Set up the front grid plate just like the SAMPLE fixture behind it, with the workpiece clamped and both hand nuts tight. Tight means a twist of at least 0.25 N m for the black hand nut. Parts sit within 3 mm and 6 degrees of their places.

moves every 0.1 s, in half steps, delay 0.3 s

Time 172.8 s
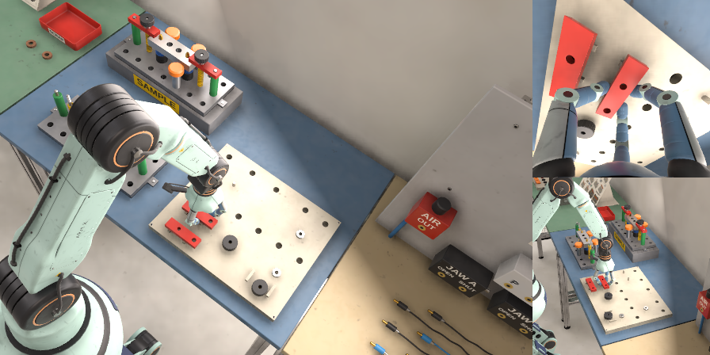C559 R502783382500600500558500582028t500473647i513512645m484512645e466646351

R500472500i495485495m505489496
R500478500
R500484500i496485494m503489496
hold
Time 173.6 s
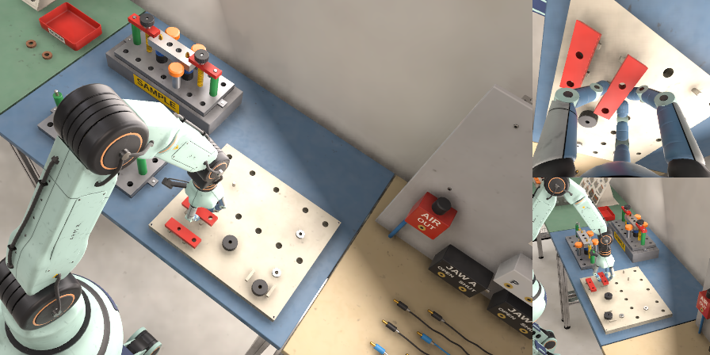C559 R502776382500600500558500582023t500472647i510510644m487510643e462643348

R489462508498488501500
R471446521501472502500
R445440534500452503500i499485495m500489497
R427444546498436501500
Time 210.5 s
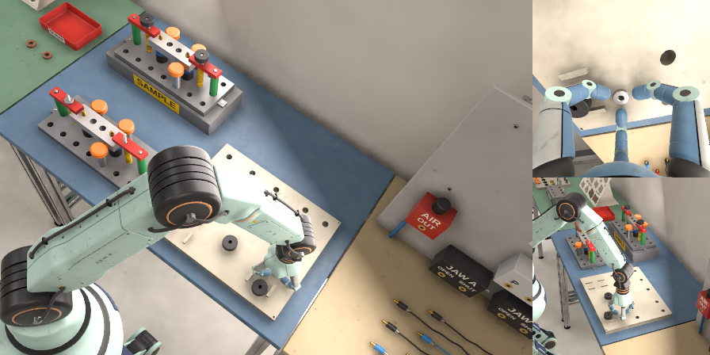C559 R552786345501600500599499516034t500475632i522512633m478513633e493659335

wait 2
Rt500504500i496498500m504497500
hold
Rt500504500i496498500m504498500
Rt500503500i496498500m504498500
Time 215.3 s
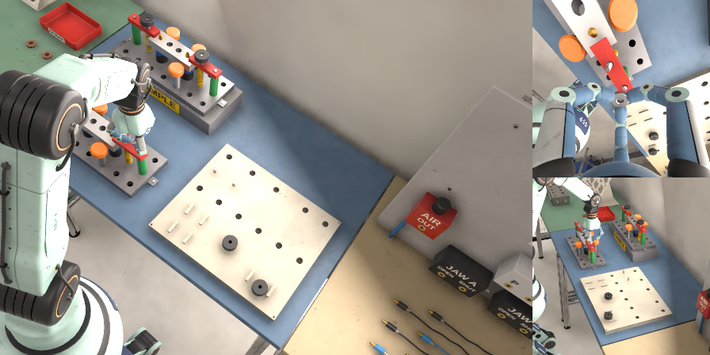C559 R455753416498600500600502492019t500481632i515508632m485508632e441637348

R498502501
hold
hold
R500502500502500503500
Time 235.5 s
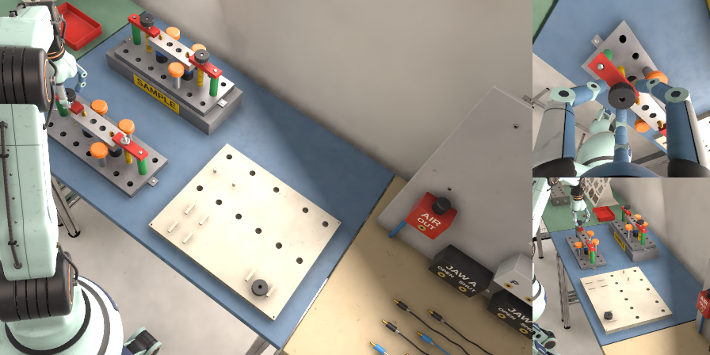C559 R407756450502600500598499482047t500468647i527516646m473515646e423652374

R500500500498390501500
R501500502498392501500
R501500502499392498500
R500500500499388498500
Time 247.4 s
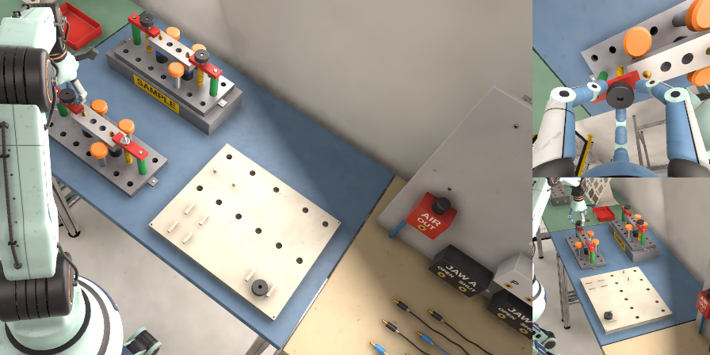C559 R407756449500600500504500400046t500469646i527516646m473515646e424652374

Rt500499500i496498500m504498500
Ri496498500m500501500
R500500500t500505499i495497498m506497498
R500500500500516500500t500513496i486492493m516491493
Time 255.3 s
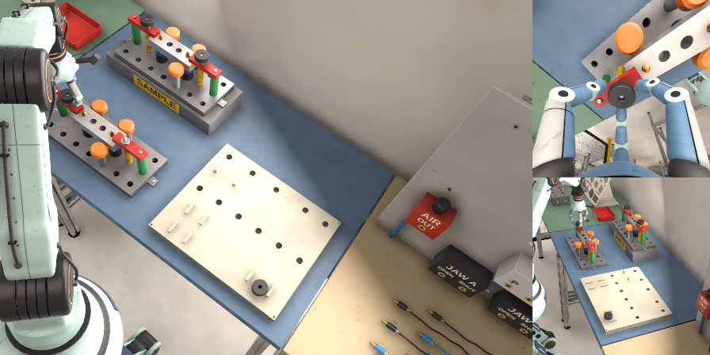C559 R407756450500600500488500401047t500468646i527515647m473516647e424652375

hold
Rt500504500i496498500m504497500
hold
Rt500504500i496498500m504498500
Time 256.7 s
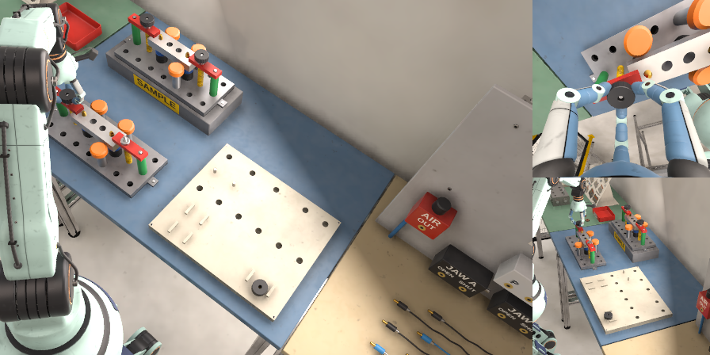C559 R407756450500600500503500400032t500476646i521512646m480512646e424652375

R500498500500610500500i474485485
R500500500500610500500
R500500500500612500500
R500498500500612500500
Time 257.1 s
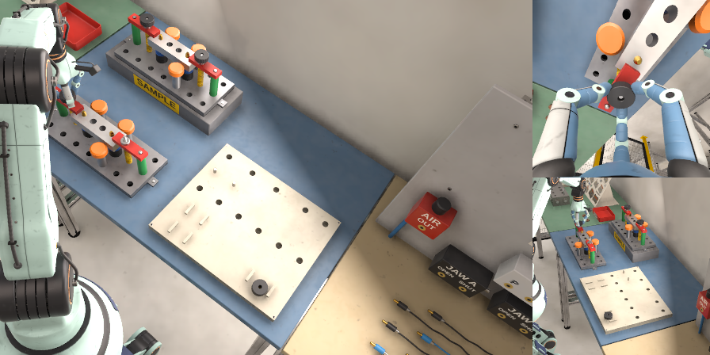C559 R407757450500600500437500422031t500476646i521512646m481512646e424652375

R500498500500608500500
R502500499500610500500
R502500499500610500500
R500498500500610500500
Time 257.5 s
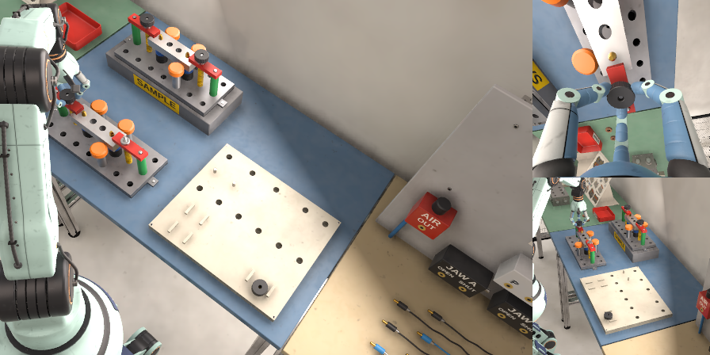C559 R407757450500600500401500484031t500476646i521512646m481512646e424652375

R499498498500610500500
R499500498500612500500
R499500498500610500500
R499498498501610502500
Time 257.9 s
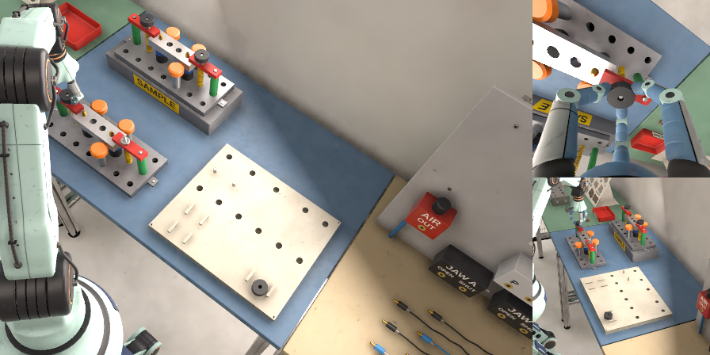C559 R407757450500600500428500570031t500476646i521512646m481512646e424652375

R499498498501610502500m524483485
R499500498500610500500
R499500498500610500500
R499498498500610500500
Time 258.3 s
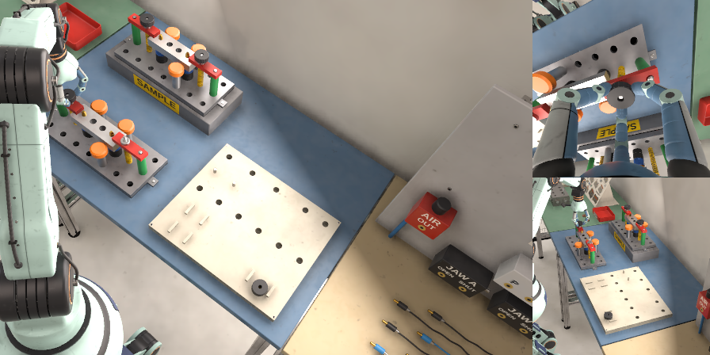C559 R407757450500600500493500600031t500476646i521512646m480512646e424652375

R499498498500610500500
R497500500500612500500
R497500500500610500500
R497498500500610500500
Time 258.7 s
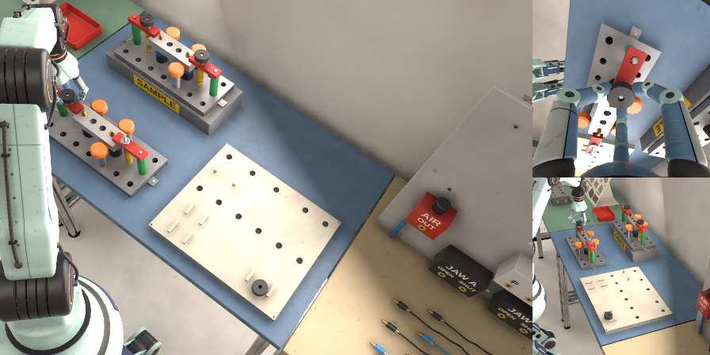C559 R407757450500600500576500565031t500476646i521512646m480512646e424652375

R497498500500610500500
R498500501502610499500
R498500501502610499500
R498498501500608500500
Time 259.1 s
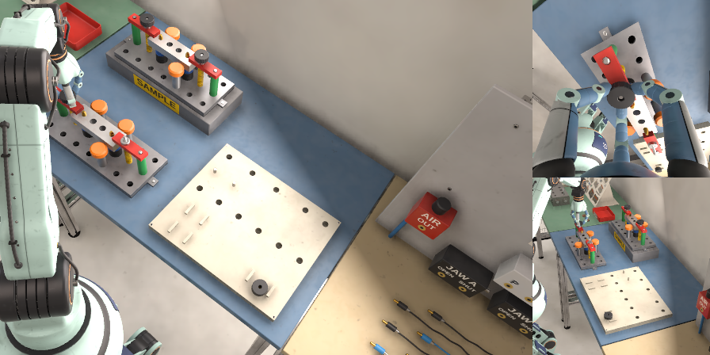C559 R407757450500600499599500488031t500476646i521512646m480512646e424652375

R498498501500590500500
R498500501500566500500
R498500501500536500500
hold
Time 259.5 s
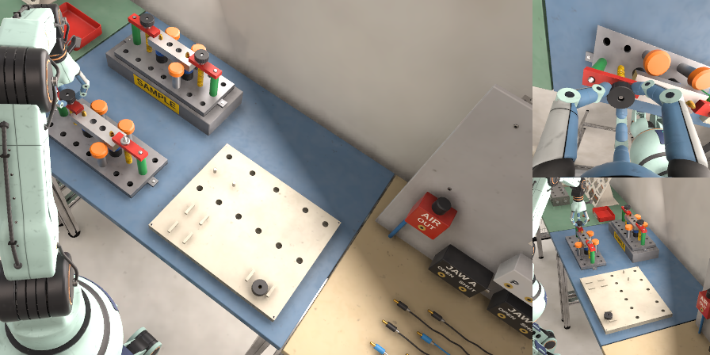C559 R407757450500600500560500420031t500476646i521512646m480512646e424652375

hold
hold
Rt500510496i486492494m513490494
Rt500501500i499500500m501500500
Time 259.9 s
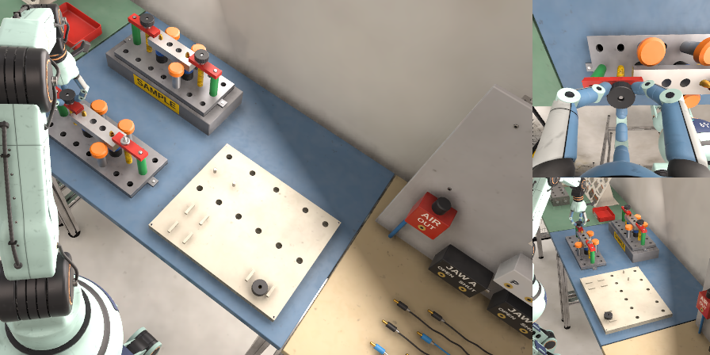C559 R407757450500600500540500409032t500476646i521513646m480512646e424652375

Rt500498500i502501500m498501500
Rt500496500i503502500m497502500
R500500500t500494500i504502500m494503500
Ri505502500m493503500
Ri503501500m496501500
hold
R500500500500482500500
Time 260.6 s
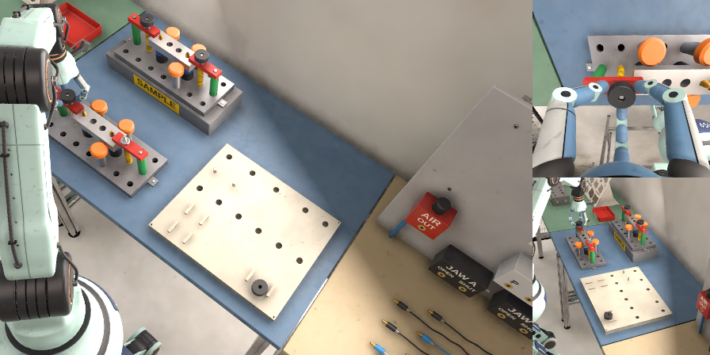C559 R407757450500600500541500409043t500470646i525515647m475515647e424652375

R500500500500452500500
R500500500500422500500
R500500500500402500500
R500500500500394500500
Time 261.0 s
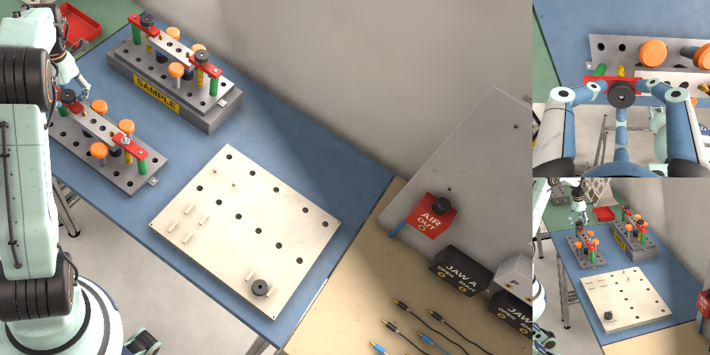C559 R407757450500600500545500411047t500469646i527516647m473516647e424652375

R500500500500390500500
R500500500500388500500
R500500500500386500500
R500500500498390501500
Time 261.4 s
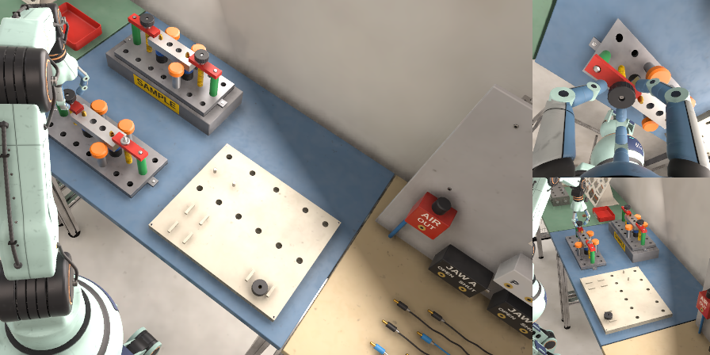C559 R407757450500600500595500469047t500469646i527516647m473516647e424652375

R500500500498388501500
R501500502500388500500
R501500502500388500500
R500500500500388500500
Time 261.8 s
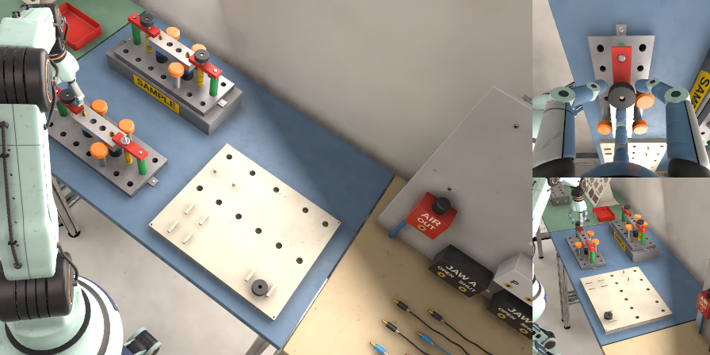C559 R407757450500600499587500550047t500469646i527516647m473516647e424652375

R500500500500388500500
R500500500500390500500
R500500500498390501500
R502500499498388501500
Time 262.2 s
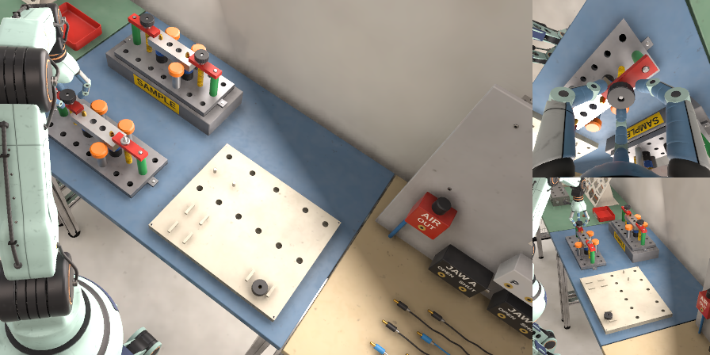C559 R407757450500600500530500595047t500469646i527516647m473516647e424652375

R502500499500390500500
R500500500500388500500
R498500501500390500500
R500500500500388500500
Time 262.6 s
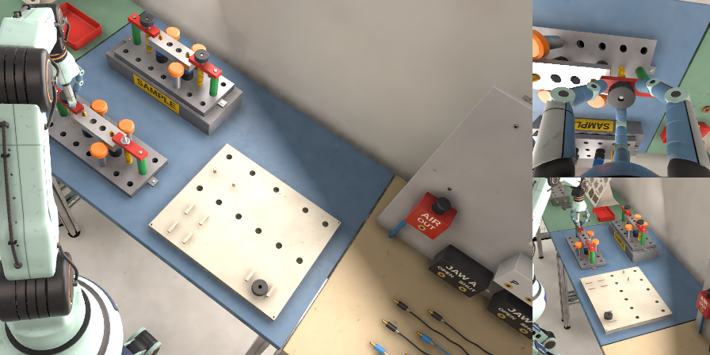C559 R407757450500600500441500581047t500469646i527516647m473516647e424652375

R500500500500390500500
R500500500500388500500
R500500500500388500500
R500500500500388500500
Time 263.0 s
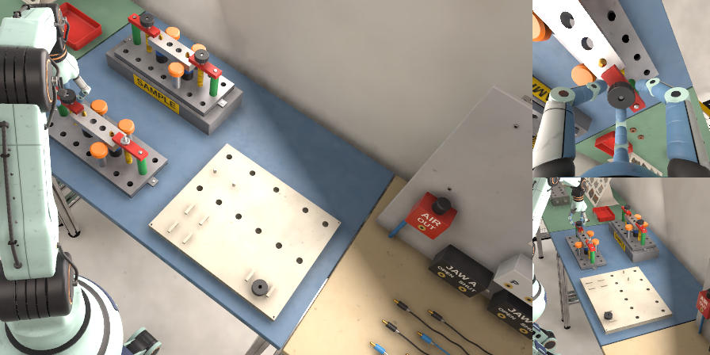C559 R407757450500600500402500521047t500469646i527516647m473516647e424652375

R500500500500390500500
R500500500500402500500
R500500500500420500500
R500500500500446500500
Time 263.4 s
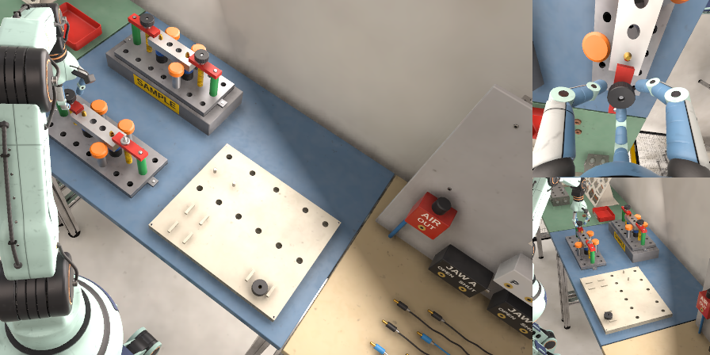C559 R407757450500600499420500441047t500469646i527516647m473516647e424652375

hold
hold
R500500500501500502500
hold
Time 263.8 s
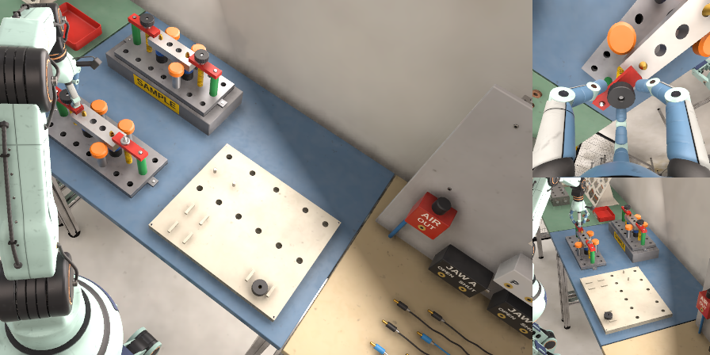C559 R407757450500600499467499406047t500469646i527516647m473516647e424652375

R502500499500500500500
Rt500504500i496498500m504497500
hold
Rt500504500i496498500m505498500
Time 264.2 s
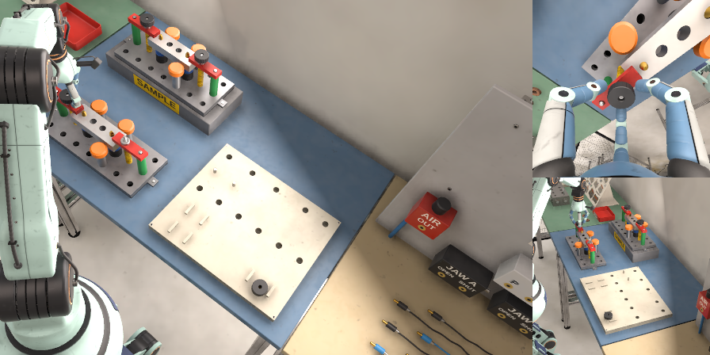C559 R407757450500600500469500405047t500469646i527516647m473516647e424652375

Rt500504500i496497500m505498500
Rt500504500i496497500m505498500
Rt500504501i496497500m501500500
Rt500506498i490495496m510494496
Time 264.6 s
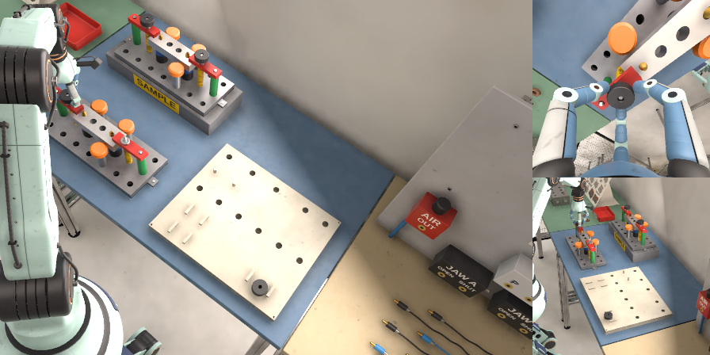C559 R407757450500600500469500405038t500473646i524514647m477513647e424652375

Rt500514493i481489489m520488489
R500502500500516500500t500515493i480489489m521487489
R498500501500546500500t500514494i482490491m519489490
R500500500500572500500i482490491m519488490
R500500500500592500500t500514494i481490490
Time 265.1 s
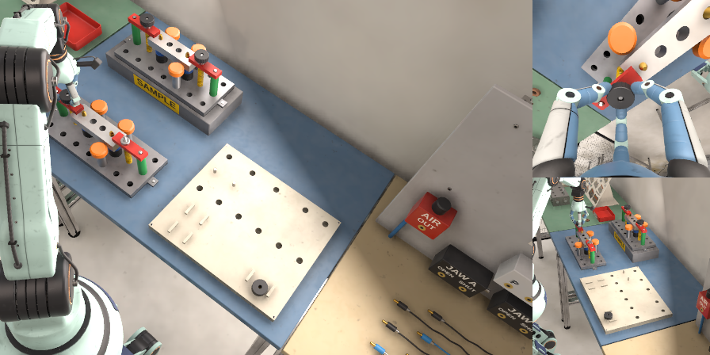C559 R407757450500600500467500405032t500476646i521512646m479512646e424652375

R500500500500602500500t500516493i479488489m521486488
R501500502500604500500t500518491i476487486m524485486
R501500502500606500500t500520491i475486485m525484485
R501500502500604500500t500519491
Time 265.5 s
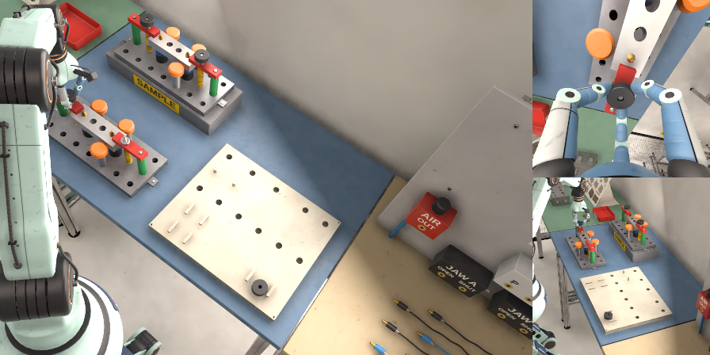C559 R407757450500600500421500438032t500476646i521512646m479513646e424652375

R501498502500604500500i474486485
R501498502500606500500m524483485
R503500500500606500500
R502500499500604500500
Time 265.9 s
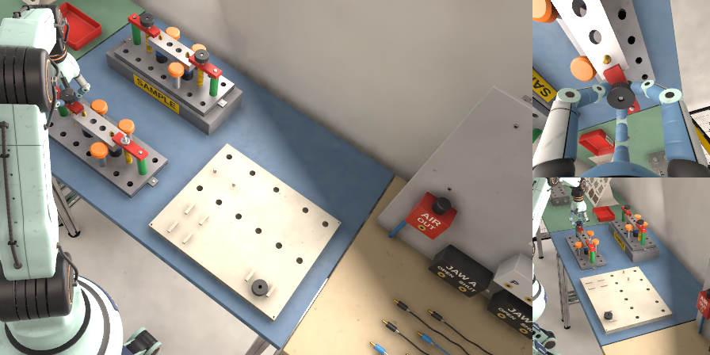C559 R407757450500600500401500511032t500476646i521512646m480513646e424652375

R502498499500606500500
R502498499500604500500
R502498499500604500500
R502498499498604501500
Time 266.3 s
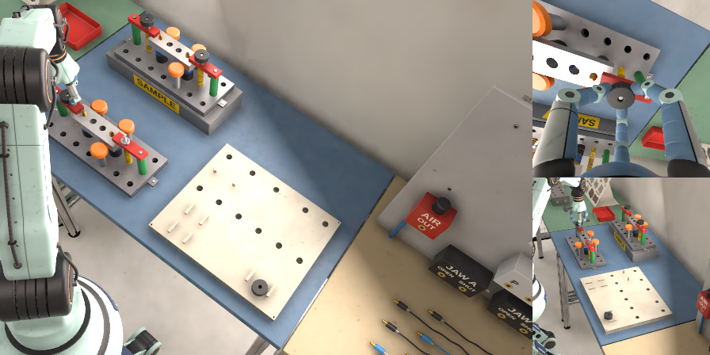C559 R407757450500600500438500578032t500476646i521512646m480513646e424652375

R502498499498604501500
R502498499500604500500
R502498499500604500500i474487485m523481485
R502498499500604500500
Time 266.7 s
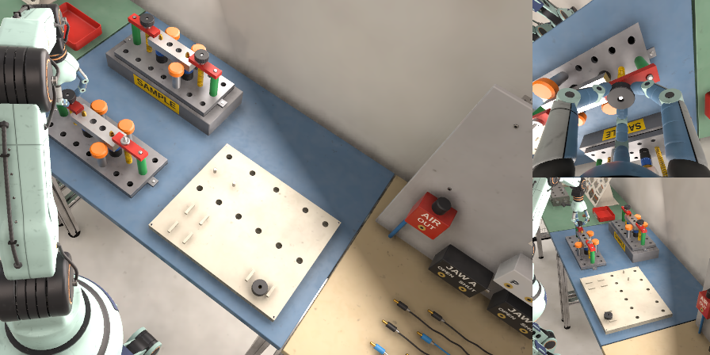C559 R407757450500600500501500600032t500476646i521512646m480513646e424652375

R499498498500604500500
R499498498500604500500i472489484m521481485
R499498498500606500500
R500498500500604500500i472490484m520479485
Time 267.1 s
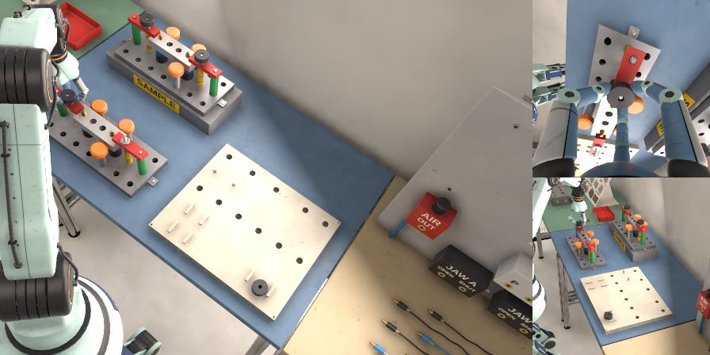C559 R407757450500600500578500563031t500476646i522510646m482513646e424652375

R500498500500596500500
R500498500500578500500i471491484
R498498501500552500500
Ri470492484m518477485
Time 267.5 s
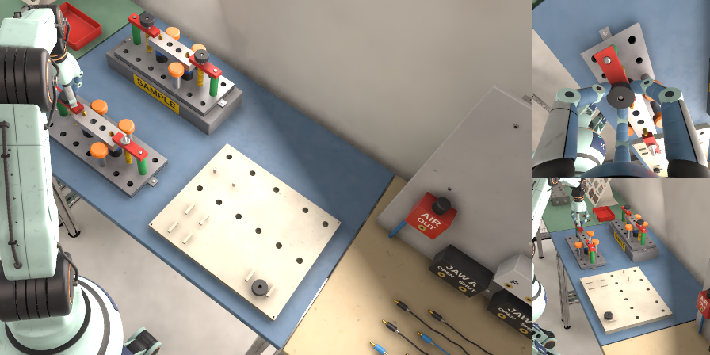C559 R407757450500600500600500491031t500476646i522510646m482514646e424652375

R500498500500508500500
hold
Ri470493484m517475485
hold
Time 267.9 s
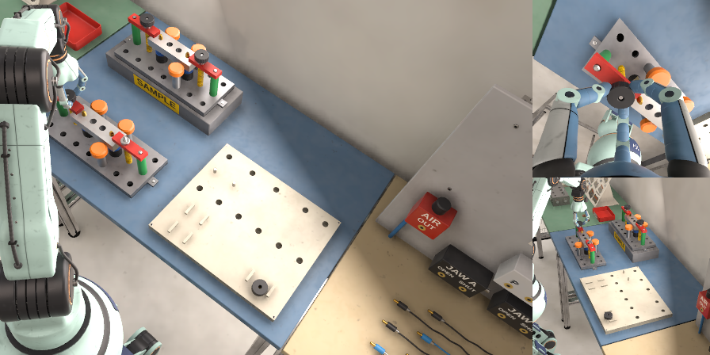C559 R407757450500600500592500462031t500476646i522509646m482515646e424652375

hold
Ri470494484m516474485
hold
R500496500
hold
Rt501520490i473492485m516473485
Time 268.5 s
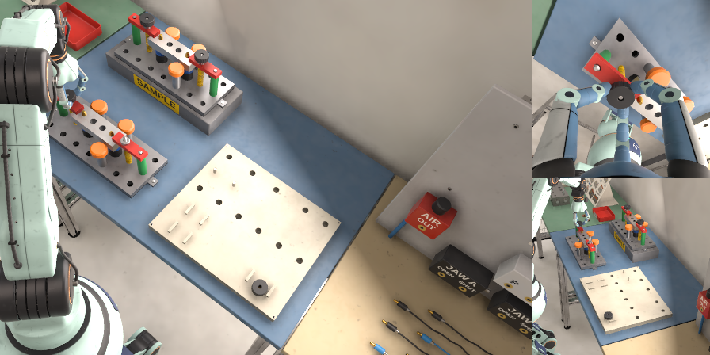C559 R407757450500600500592500462031t500476646i521511646m482514646e424652375

Rt501515493i480492490m516481489
Rt500505498i493498497m505493497
Rt500499500i501500500m499501500
Rt500497500i502502500m497501500
Rt500496500i504502500m495502500
Rt500492500i507504500m491502500
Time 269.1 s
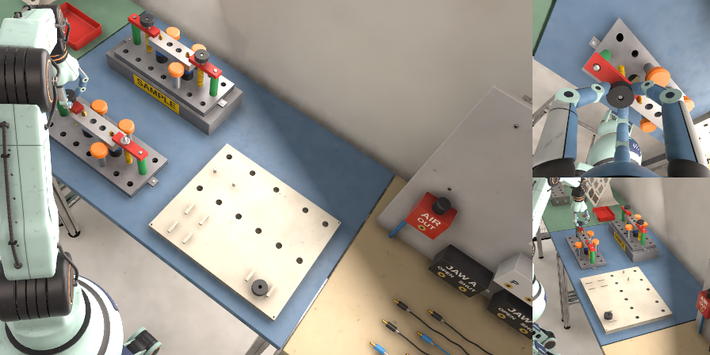C559 R408757449500600500592500462032t500475646i520512646m482514646e424652374

Rt500495500m491502500
Rm495501500
R500498500m498500500
R502476499
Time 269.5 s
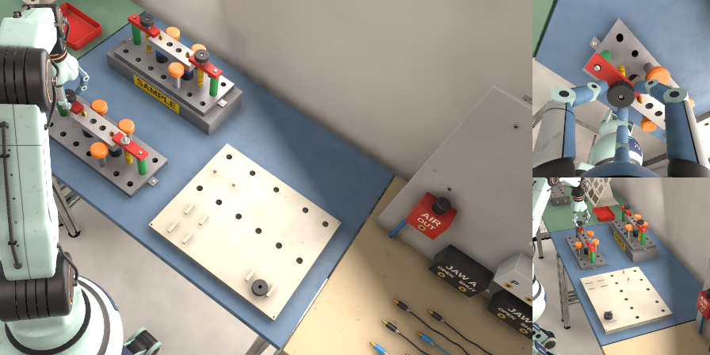C559 R407756450500600500592500461046t500468646i526515646m475517646e424652374

R505450497500498500500
R517424486500490500500
R532416473500484500500
R551428454500474500500
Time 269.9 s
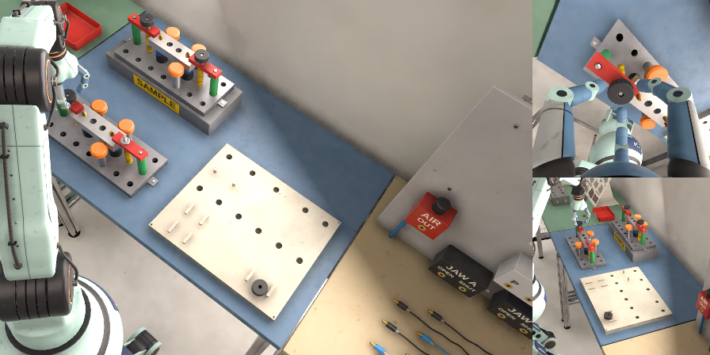C559 R408753450500600500592500461051t500467646i529517646m471517646e424651374

R568452440499464498500
R579478432499460498500
R581498431497458500500
R581512431497458500500
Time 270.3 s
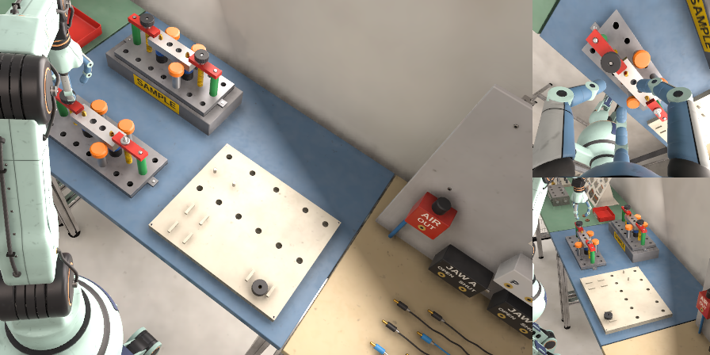C559 R414738444500600501596501472051t500467646i529517646m471517646e428644363

R581520431499458498500
R581524431499458498500
R581526431499458498500
R581526431499458498500
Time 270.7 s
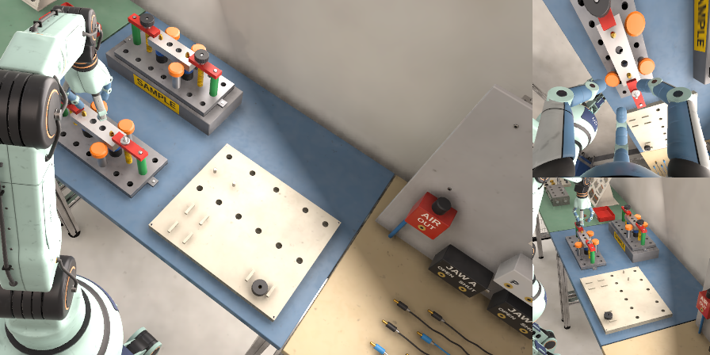C559 R434737427500600500600500507051t500467646i529517646m471517646e435637349

R579524432499458498500
R581524431499458498500
R581526431499458498500
R581526431499458498500
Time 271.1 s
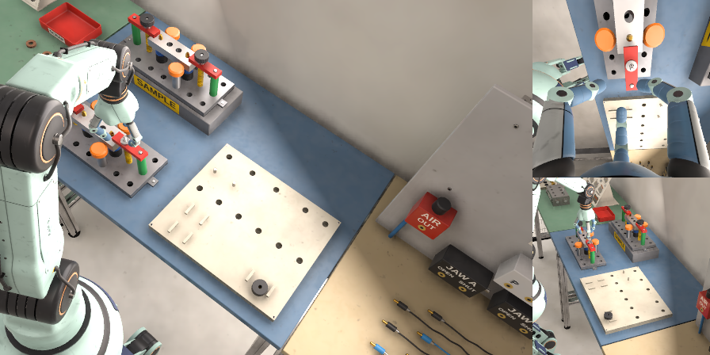C559 R451743412500600500593500538051t500467646i529517646m471517646e438633339

R580524434499458498500
R580524434499458498500
R582526432499458498500
R581526431499460498500
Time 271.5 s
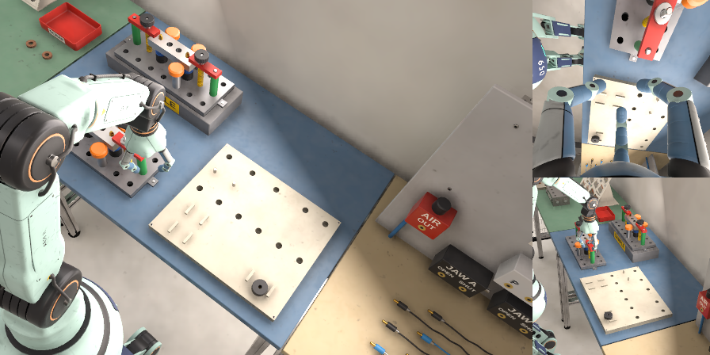C559 R469748396500600501576500565051t500467646i529517646m471517646e440632333

R582524432499460498500
R580524434499460498500
R580526434498458497500
R579526432498458497500
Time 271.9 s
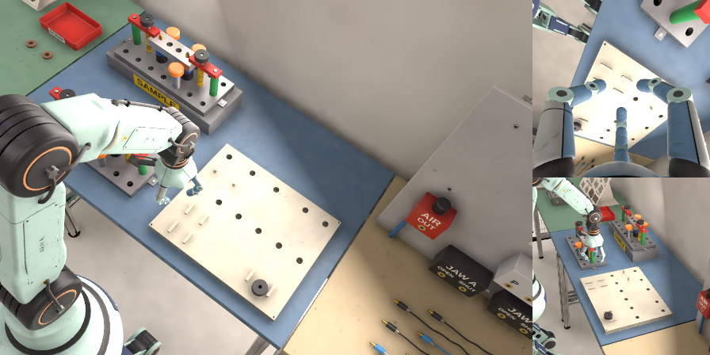C559 R486753381499600501552500585051t500467646i529517646m471517646e442632332

R582524432499458498500
R582524432499458498500
R584526431499458498500
R584526431499458498500
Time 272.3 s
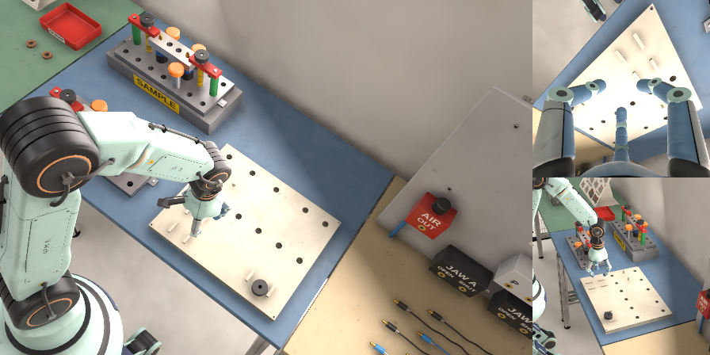C559 R503759366500600501523499597051t500467646i529517646m471517646e450634333

R584528431498458497500
R584532431498458497500
R579532435499460498500
R572534442499466498500
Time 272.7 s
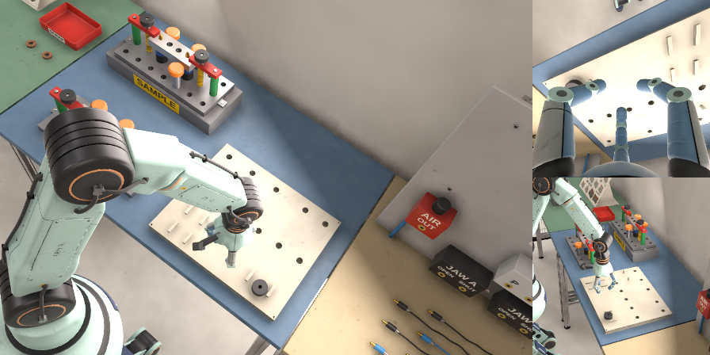C559 R521764351499600501492499600051t500467646i529517646m471517646e461638333

R560536453499472498500
R540534470499480498500
R520528486499490498500
R507516495
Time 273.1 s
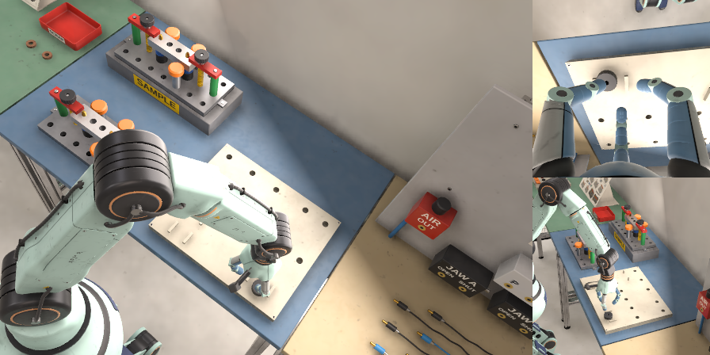C559 R535770338499600501467499594051t500467646i529517646m471517646e476644331

R503506500499500498500
hold
R500500500
hold
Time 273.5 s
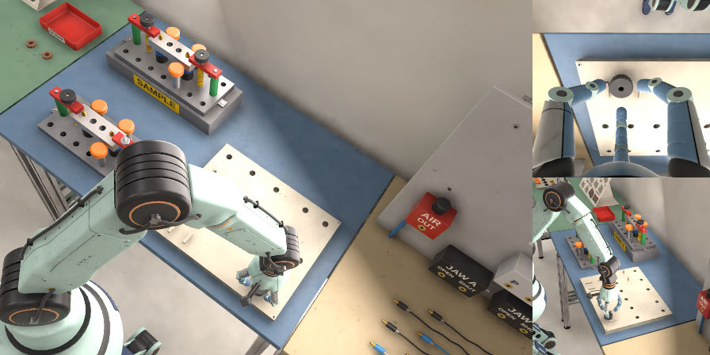C559 R540776334500600500458500591051t500467646i529517646m471517646e482648329

hold
hold
hold
R500502500
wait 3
R500504500
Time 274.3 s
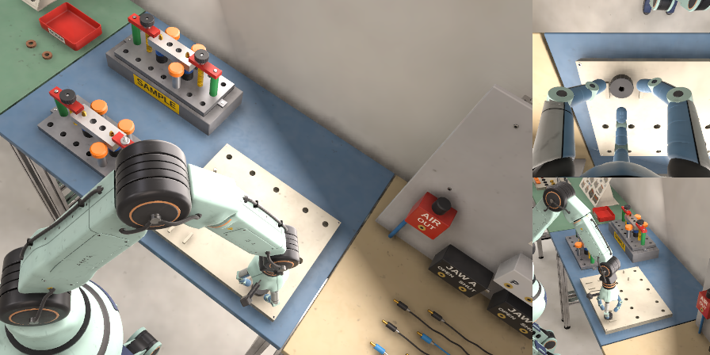C559 R541776334500600500459500591051t500467646i529517646m471517646e482648330

R498510501
R498516501
R500520500
R502520499
R500514500
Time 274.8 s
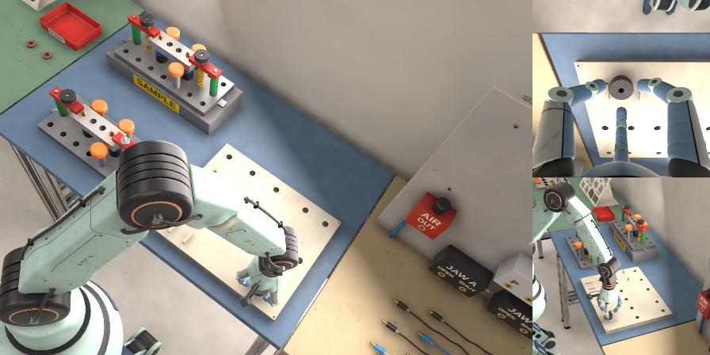C559 R540778334500600500459500591051t500467646i529517646m471517646e483649330

R500510500
R500506500
hold
hold
